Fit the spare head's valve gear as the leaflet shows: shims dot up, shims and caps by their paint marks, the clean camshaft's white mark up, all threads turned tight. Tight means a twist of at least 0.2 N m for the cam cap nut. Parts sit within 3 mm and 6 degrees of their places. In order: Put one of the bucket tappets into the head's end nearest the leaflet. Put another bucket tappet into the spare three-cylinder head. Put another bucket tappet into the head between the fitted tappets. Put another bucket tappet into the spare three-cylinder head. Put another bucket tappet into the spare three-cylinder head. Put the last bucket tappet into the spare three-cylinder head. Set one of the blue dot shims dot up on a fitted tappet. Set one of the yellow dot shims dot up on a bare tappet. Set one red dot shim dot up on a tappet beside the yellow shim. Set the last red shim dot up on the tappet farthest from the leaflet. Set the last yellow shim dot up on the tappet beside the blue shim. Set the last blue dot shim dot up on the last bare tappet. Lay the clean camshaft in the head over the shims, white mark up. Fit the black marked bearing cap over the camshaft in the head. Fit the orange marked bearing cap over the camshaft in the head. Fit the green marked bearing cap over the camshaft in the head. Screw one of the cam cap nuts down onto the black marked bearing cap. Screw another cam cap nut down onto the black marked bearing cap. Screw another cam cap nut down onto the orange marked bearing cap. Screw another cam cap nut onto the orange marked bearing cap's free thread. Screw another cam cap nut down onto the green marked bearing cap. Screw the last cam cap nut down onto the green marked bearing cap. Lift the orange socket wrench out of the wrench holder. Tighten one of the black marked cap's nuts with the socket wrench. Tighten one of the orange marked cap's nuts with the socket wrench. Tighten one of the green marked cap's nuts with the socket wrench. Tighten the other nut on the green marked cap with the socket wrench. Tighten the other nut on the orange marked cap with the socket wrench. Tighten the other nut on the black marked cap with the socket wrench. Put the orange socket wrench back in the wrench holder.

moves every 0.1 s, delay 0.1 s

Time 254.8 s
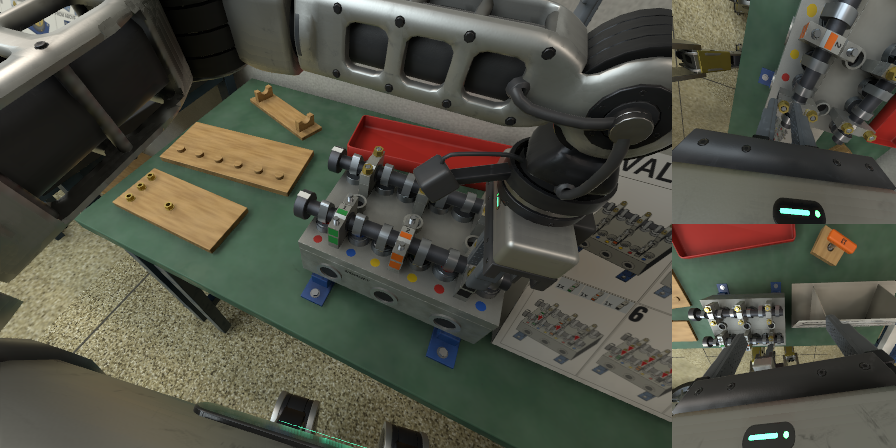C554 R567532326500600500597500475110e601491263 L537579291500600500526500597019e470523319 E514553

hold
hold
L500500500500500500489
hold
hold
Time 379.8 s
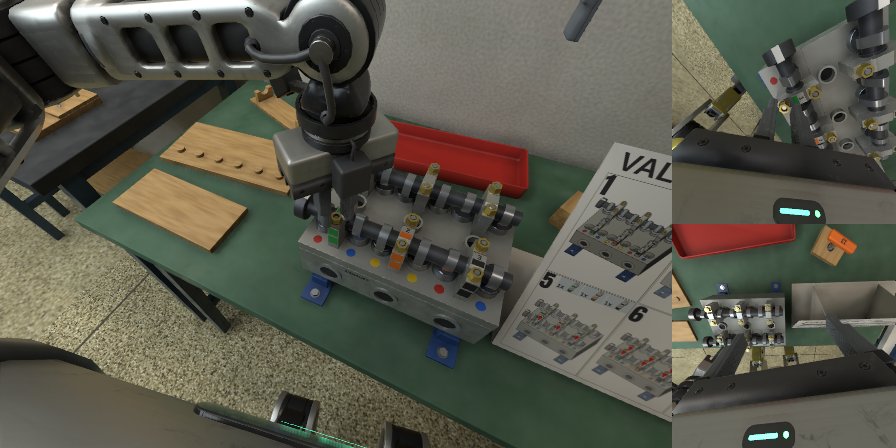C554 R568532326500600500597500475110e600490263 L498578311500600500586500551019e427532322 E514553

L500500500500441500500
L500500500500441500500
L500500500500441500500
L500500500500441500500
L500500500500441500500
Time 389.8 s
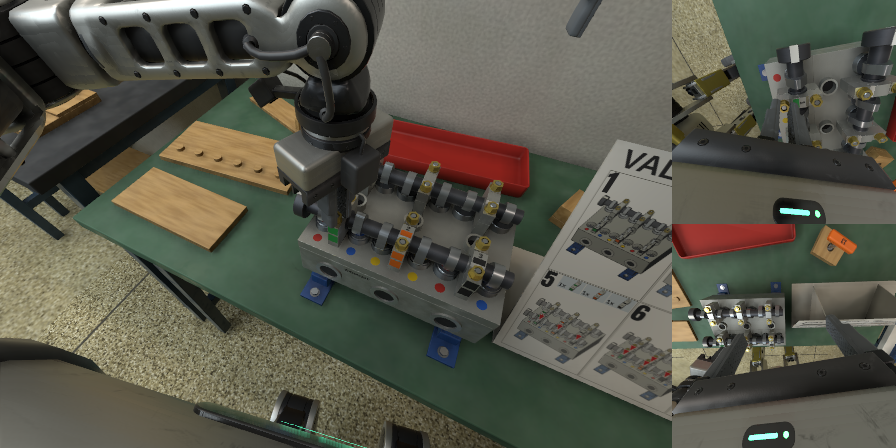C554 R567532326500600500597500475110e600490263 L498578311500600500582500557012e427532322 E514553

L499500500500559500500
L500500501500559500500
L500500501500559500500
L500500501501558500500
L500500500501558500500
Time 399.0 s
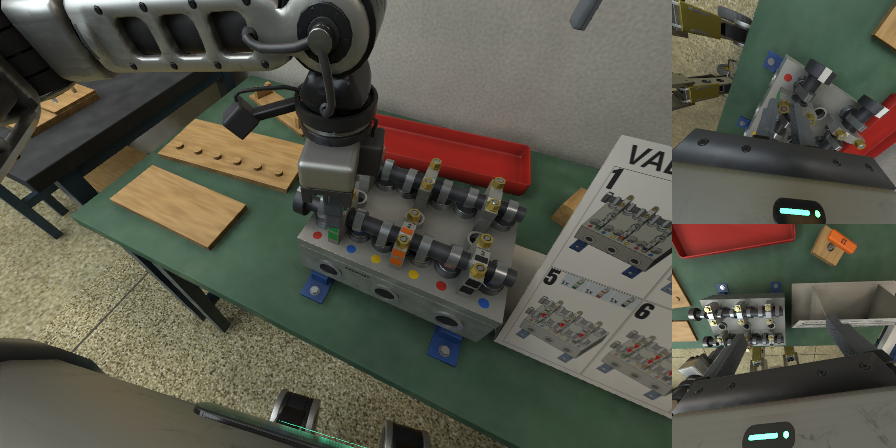C554 R567530326500600500597500475110e600489263 L498577311500600500509500600019e427530322 E514553

L500500500500498500500
hold
hold
L500500500500501500489
hold
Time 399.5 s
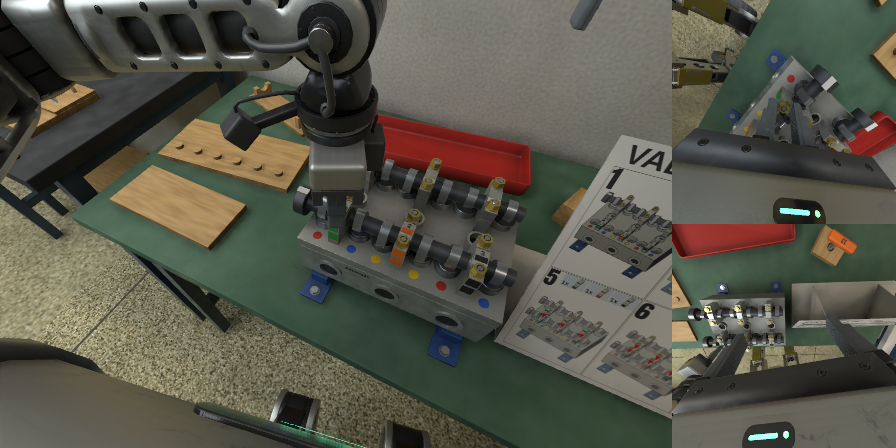C554 R568530326500600500597500475110e600489263 L498576311500600500498500600019e427530322 E514553

L500500500500500500500
hold
L500500500500503500500
L500500500500522500496
L500500500500542500500
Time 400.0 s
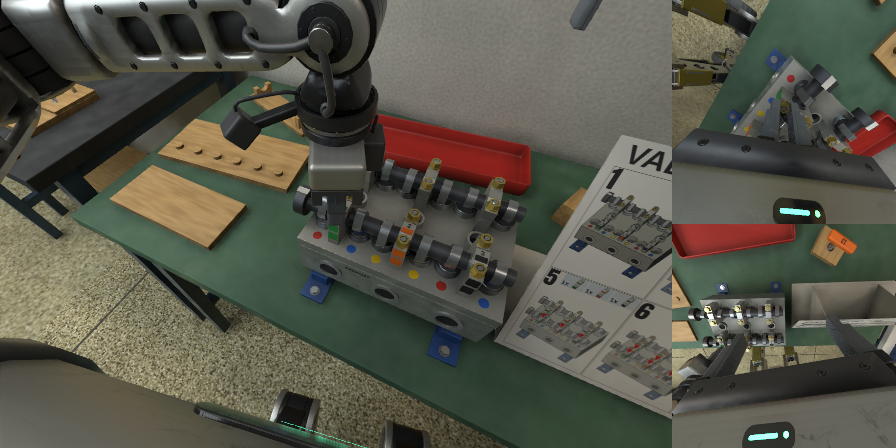C554 R568530326500600500597500475110e600489263 L498576311500600500500500600012e427530322 E514553

L500500500500551500500
L500500500500552500500
L500500500500552500500
L500500500500553500500
L500500500500553500500
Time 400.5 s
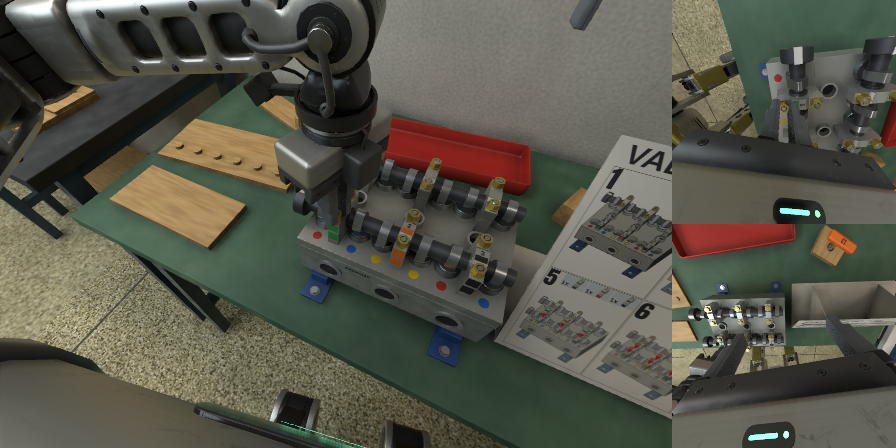C554 R568530326500600500597500475110e600489263 L498577311500600500577500564012e427531322 E514553

L500500500500553500500
L500500500500553500500
L500500500500553500500
L500500500500553500500e500497500
L500500500500553500500
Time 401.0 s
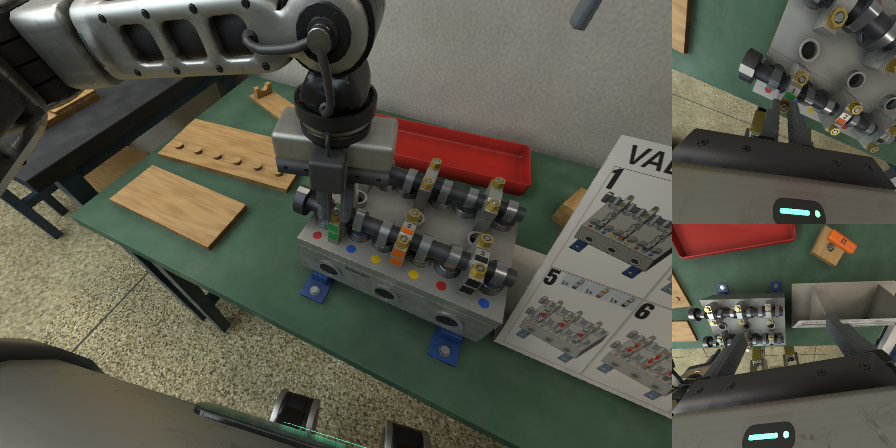C554 R568530326500600500597500475110e600489263 L498577311500600500596500471012e427533322 E514553

L500500500501553500500
L500500500501552500500
L500500500500552500500
L500500500500549500500
L500500500500532500500
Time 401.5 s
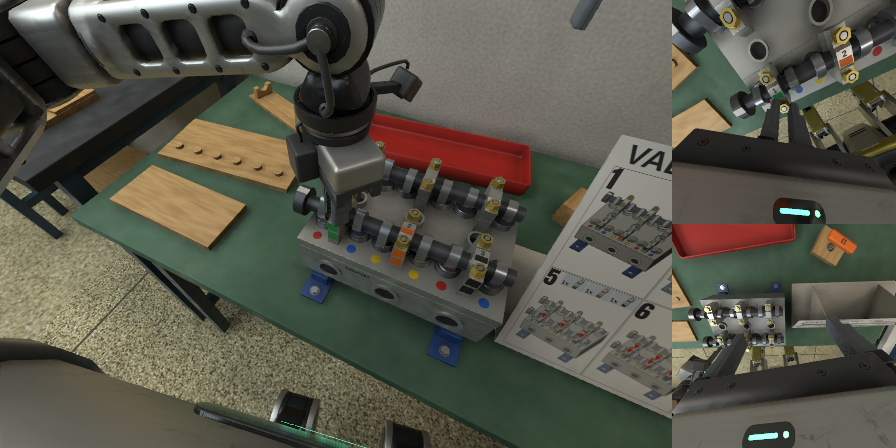C554 R568530326500600500597500475110e600489263 L498577311501600500529500404012e427532322 E514553

hold
hold
hold
L500500500500500500510
L500500500500500500507
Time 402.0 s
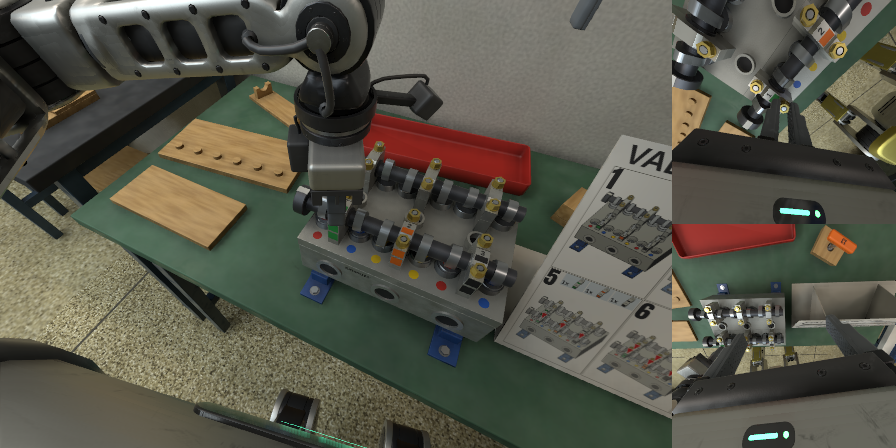C554 R568530326500600500597500475110e600489263 L498577311501600500501500400012e427533322 E514553

hold
hold
L498495500500499500500
L495486501500497500500
L484482502500490500500
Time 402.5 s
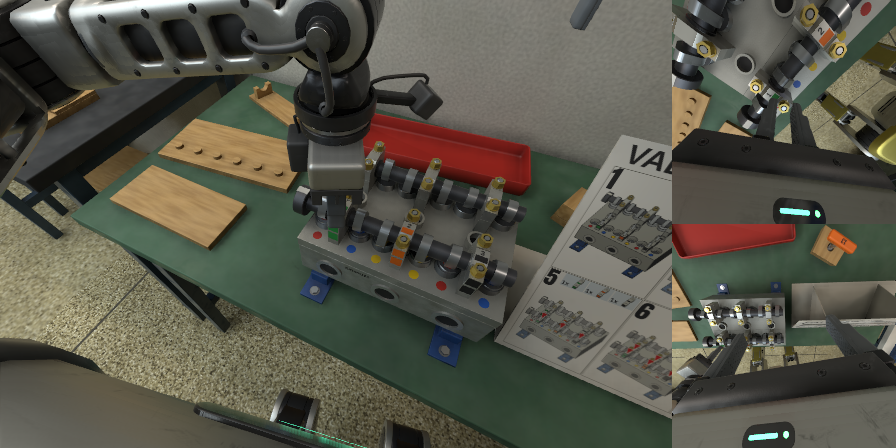C554 R567530326500600500597500475110e600489263 L498576311501600500502500400019e427532322 E514553

L469486504500480500500
L457493505500473500500
L451499506500470501500
L450503506500469501500
L450505507500469500500e451499467
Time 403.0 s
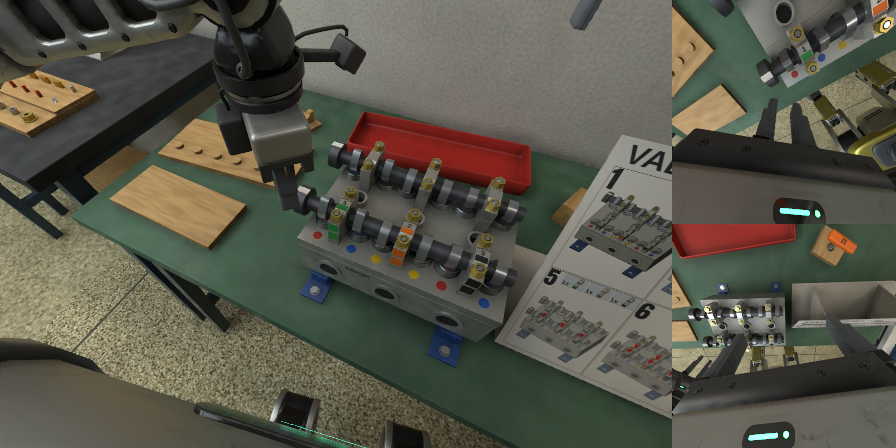C554 R568530326500600500597500475110e600489263 L480570313500600500539500408019e409530316 E514553

L451506507500469500500e453497463
L451505506500468500500e458499459
L450505506500468500500
L450505507499469501500
L450505507499469501500
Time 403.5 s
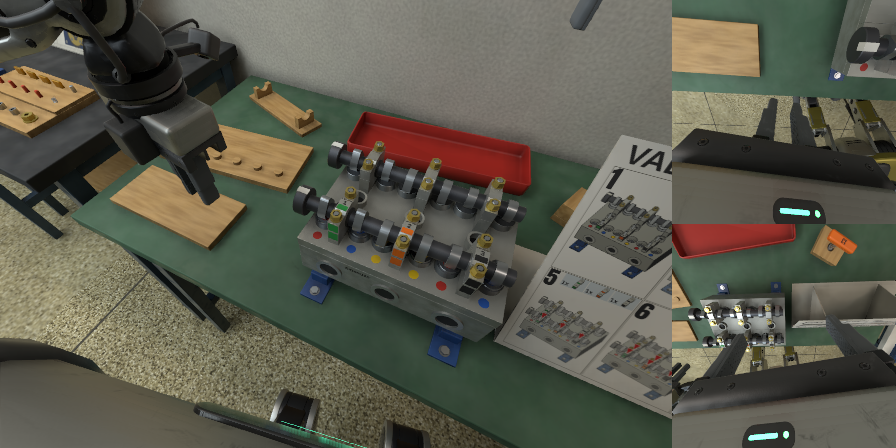C554 R568530326500600500597500475110e600490263 L453573317501600501584500446019e385530295 E514553

L450505507500469500500
L451505506501469500500
L452505506500469501500
L458505506500474501500
L468504505500482500500
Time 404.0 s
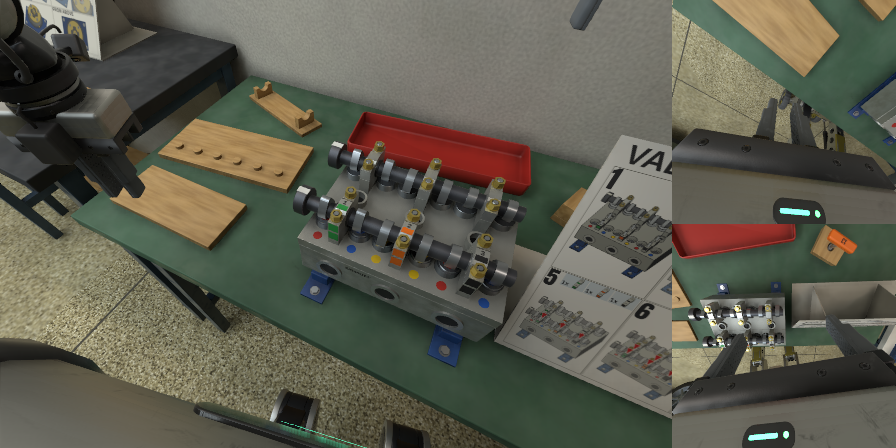C554 R568530326500600500597500475110e600489263 L427576320500600500600500501019e373528272 E514553

L480502502500490500500
hold
hold
hold
hold
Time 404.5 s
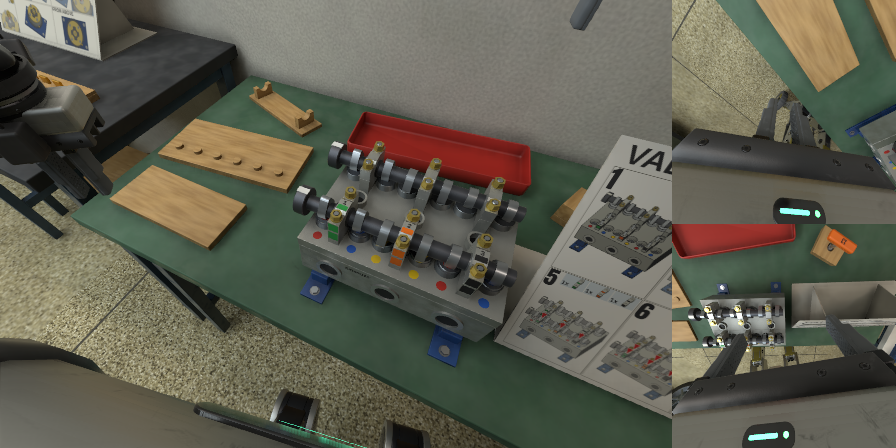C554 R568530326500600500597500475110e600489263 L417577321500600500598500519019e371528266 E514553

R509510502500504500500
R519520505500508500500
R528531507500511500500
R532536508500513500486
R535539508500515500500
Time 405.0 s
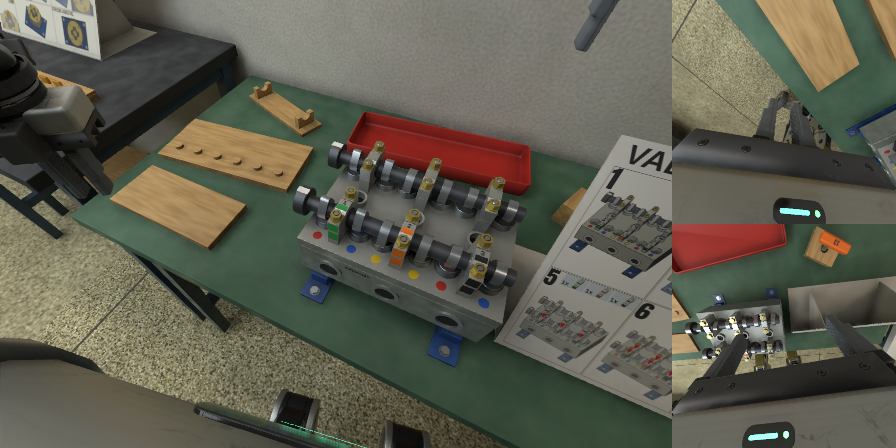C554 R575538328500600500594500465110e603493262 L417577321500600500598500519019e371528266 E514553

R536539509500515500500
R536539509500515500500e509515499
R535538509500515500500
R535538509500515500500
R536539508500514500500
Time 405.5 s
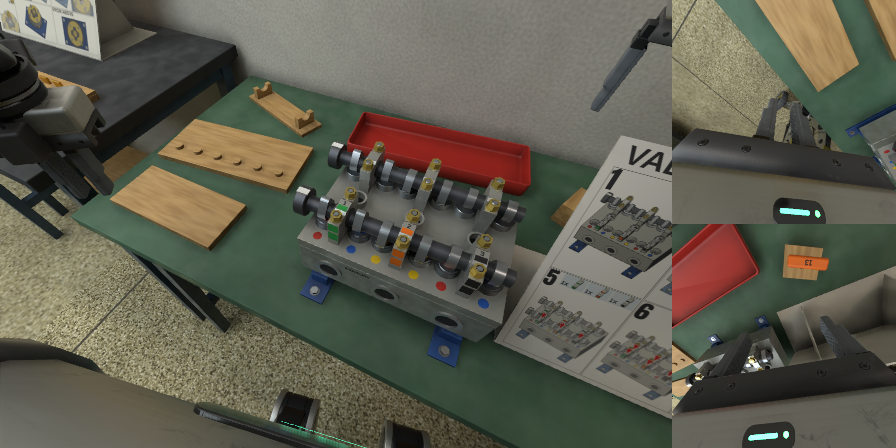C554 R594559332500600500580500441096e609503262 L417577321500600500598500519019e371528266 E514553

R535539508501514499500
R533536508501514499500
R527529507500511500500
R519521505500507500500
R509511503
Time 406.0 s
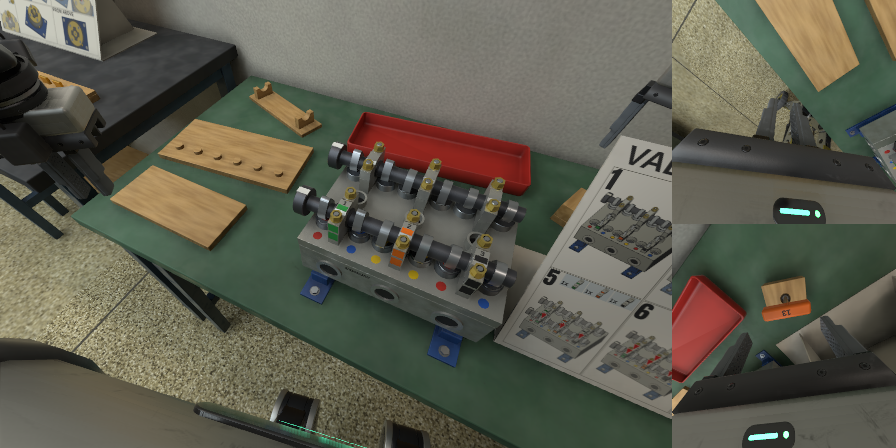C554 R612578336500600500563500422096e610514265 L417577321500600500598500519019e371528266 E514553

R503503501
hold
hold
hold
R500509500
R501518500
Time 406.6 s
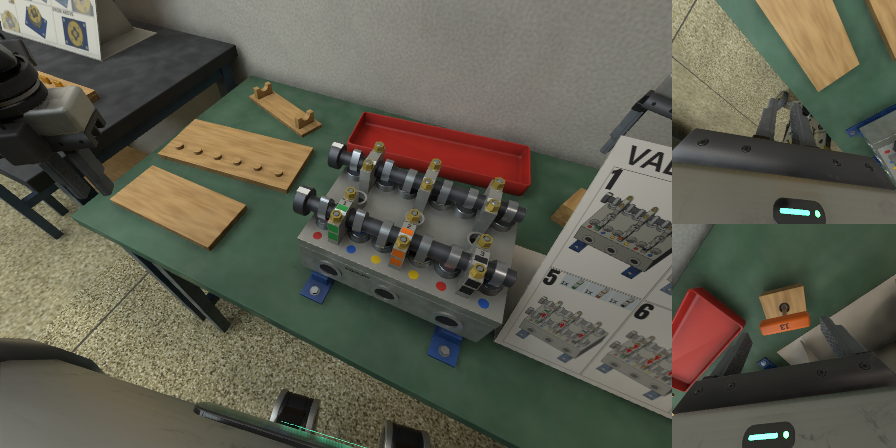C554 R614581337500600500561500421096e610515266 L417577321500600500598500519019e371528266 E514553

R501519500
R501515500
R500512500
R500511500
R500506500
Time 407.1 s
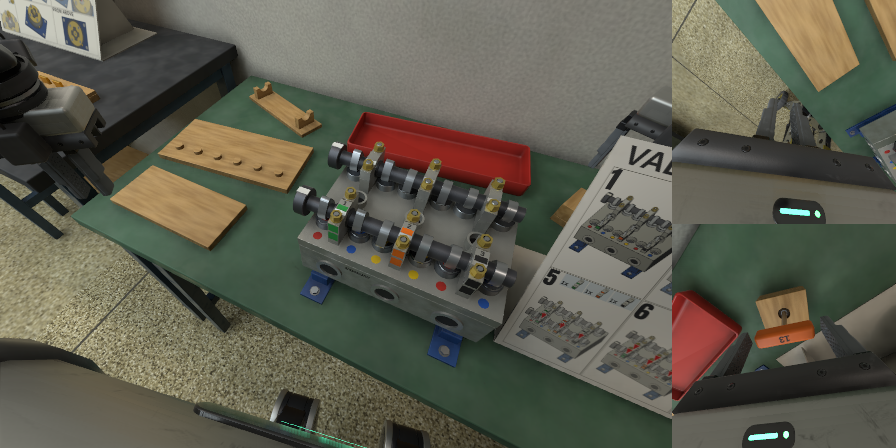C554 R614590337500600500561500421096e610519267 L417577321500600500598500519019e371528266 E514553

R500502500
R500500500500501500500
R500500500500501500460
R500500500500500500460
R500500500500500500460
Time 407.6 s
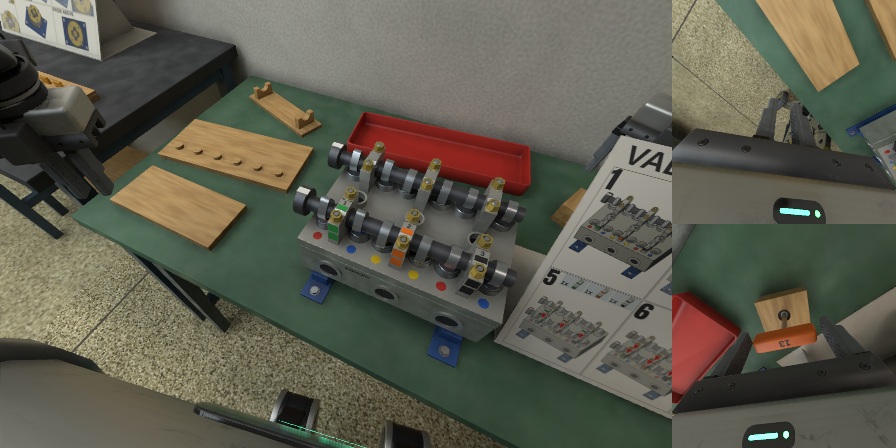C554 R614591337500600500560500420082e610520267 L417577321500600500598500519019e371528266 E514553

R500500500500500500490
R500500500500500500490
R500500500500500500490
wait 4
R500487500e499491499
R500473500
R498458500500499500500
R497451499
